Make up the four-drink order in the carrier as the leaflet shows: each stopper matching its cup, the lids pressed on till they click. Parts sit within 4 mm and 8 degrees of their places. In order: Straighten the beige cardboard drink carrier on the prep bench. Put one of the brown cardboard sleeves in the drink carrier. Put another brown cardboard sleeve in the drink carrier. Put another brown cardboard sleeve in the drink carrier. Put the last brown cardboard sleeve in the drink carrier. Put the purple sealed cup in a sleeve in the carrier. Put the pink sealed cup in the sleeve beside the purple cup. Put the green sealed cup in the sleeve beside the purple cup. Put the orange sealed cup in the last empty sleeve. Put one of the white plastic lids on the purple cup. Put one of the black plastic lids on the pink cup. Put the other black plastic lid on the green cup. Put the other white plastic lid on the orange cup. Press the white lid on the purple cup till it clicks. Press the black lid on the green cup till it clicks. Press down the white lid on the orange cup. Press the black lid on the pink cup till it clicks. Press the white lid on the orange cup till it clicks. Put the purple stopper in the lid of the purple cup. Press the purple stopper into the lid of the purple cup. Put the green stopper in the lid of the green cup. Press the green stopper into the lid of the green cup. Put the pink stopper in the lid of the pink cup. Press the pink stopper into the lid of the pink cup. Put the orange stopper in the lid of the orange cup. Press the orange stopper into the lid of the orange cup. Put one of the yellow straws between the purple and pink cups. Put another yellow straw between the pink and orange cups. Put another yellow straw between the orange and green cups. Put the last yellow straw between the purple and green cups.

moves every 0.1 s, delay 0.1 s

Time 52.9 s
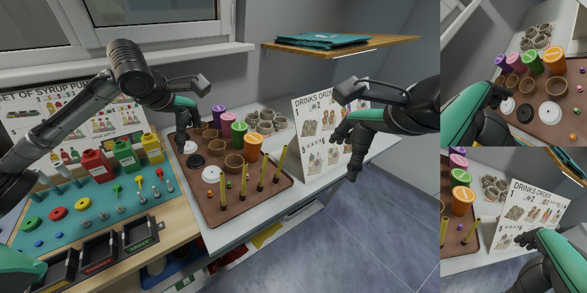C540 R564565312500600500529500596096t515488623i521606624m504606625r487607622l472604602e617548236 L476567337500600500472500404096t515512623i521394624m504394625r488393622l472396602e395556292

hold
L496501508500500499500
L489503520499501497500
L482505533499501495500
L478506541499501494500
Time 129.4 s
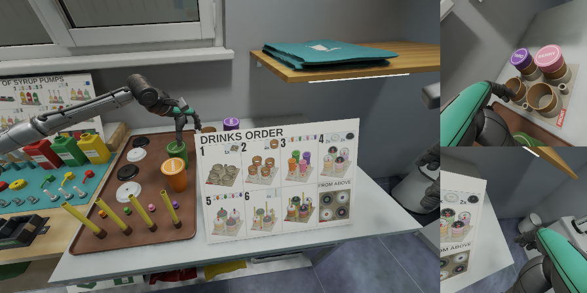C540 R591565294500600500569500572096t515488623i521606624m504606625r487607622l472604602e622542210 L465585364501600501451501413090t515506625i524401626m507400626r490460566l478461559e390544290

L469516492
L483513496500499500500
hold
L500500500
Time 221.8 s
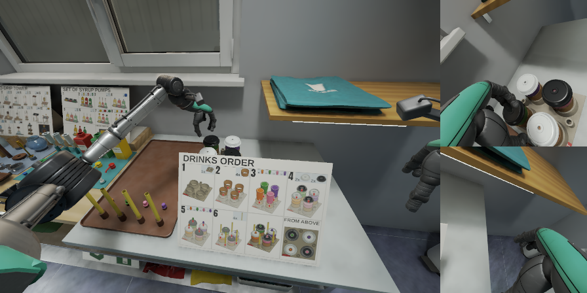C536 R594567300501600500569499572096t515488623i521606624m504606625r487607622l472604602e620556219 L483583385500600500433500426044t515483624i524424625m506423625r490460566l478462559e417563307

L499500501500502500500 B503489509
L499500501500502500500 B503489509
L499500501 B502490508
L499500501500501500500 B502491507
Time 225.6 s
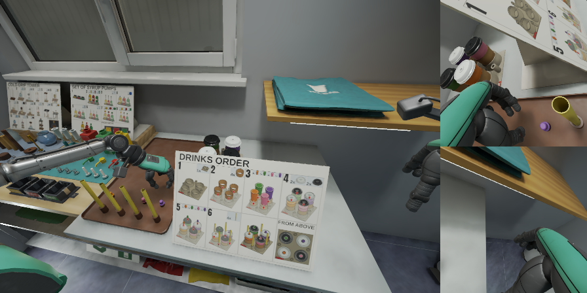C536 R594567300501600500569499572096t515488623i521606624m504606625r487607622l472604602e621556219 L441621346489599497406489468025t515473624i524433625m506433625r490460566l479461560e379549275

hold
hold
hold
L500510498
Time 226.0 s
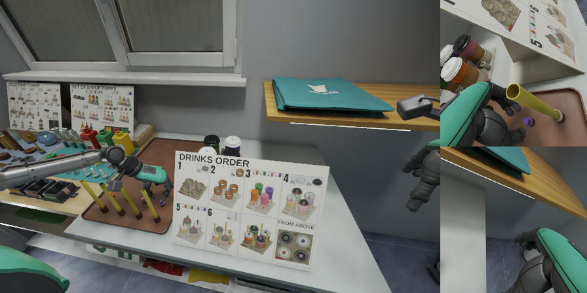C536 R594567300501600500569499572096t515488623i521606624m504606625r487607622l472604602e621556219 L439625341489599497406488469026t515474625i524433625m506433625r490460566l479461560e377547273

L499521497
L499523497
L499517500
L500509500
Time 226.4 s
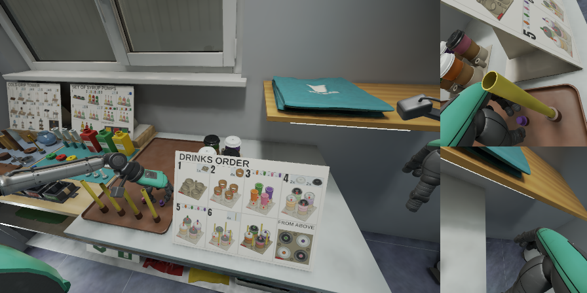C536 R594567300501600500569499572096t515488623i521606624m504606625r487607622l472604602e621556219 L439632340489599497406488469026t515474625i524433625m506433625r490460566l479461560e378549273

hold
hold
hold
Lt500496500i500502500m500503500
Lt500494500i500505500m500505500
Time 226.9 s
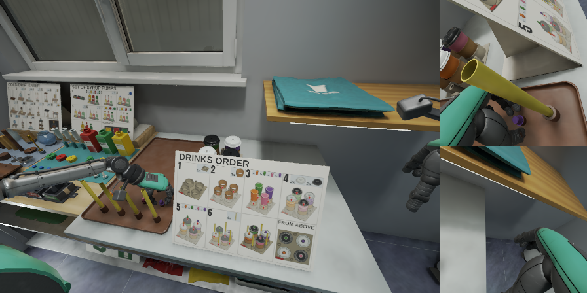C536 R594567300501600500569499572096t515488623i521606624m504606625r487607622l472604602e621556219 L439634340489599497406488469026t515474625i524433625m506433625r490460566l479461560e378550274

Lt500494500m500505500
Lt500495500i500505500m500505500
Lt500495500i500505500m500505500
Lt500495500i500505500m500505500
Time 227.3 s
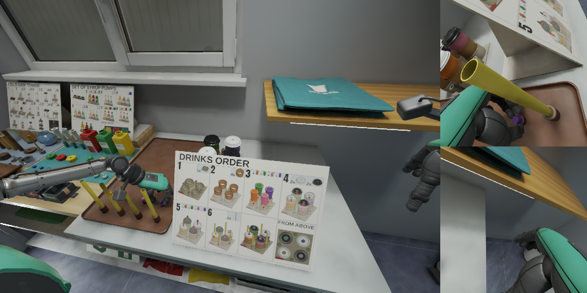C536 R594567300501600500569499572096t515488623i521606624m504606625r487607622l472604602e621556219 L439634340489599497406488469014t515467625i524438625m506438625r490460566l479461560e378550274

Lt500495500i500505500m500505500
Lt500500499i500505500m500501500
Lt500500499i500506500m500500499
Lt500494498i499502499m500504498
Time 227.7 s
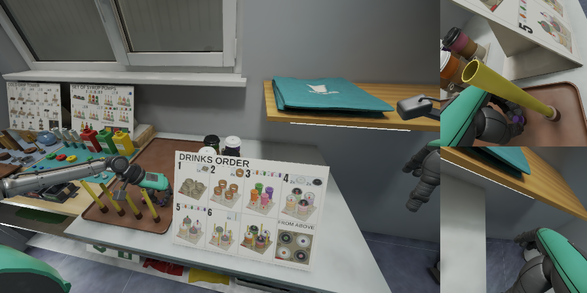C536 R594567300501600500569499572096t515488623i521606624m504606625r487607622l472604602e621556219 L439634340489599497406488469008t515465625i524443626m506441626r490460566l479461560e378550274

Lt501488497i499502498m500506498r500500497l500500498
Lt501489497m500505498
L500498500i499503499m500507498r500500497l501500497
L500491499i499504499m499507497r500500497
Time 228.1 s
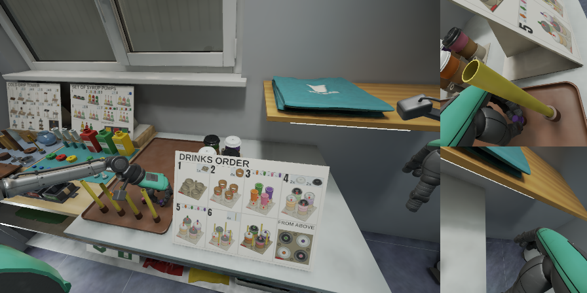C536 R594567300501600500569499572096t515488623i521606624m504606625r487607622l472604602e621556219 L439634340489599497406488469006t515463624i524443625m507441626r490460564l478461558e378550274

L501481501r500500497l501499498
L505473510r500500497l500500498
L512470520500499500500r500500497l500500498
L519469530500496499500
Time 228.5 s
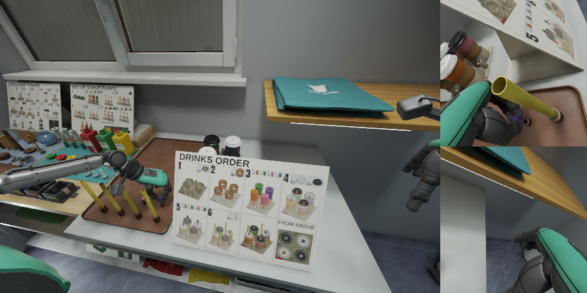C536 R594567300501600500569499572096t515488623i521606624m504606625r487607622l472604602e621556220 L440627342489599497406488469004t515463624i524443626m506443625r490460561l479460555e378549274

L524468537500493499500r500499498l500499498
L527468539501491499500e519512528
L529468538501489499500
L530467537502487498500t501492498i499505498r500499499l500499498
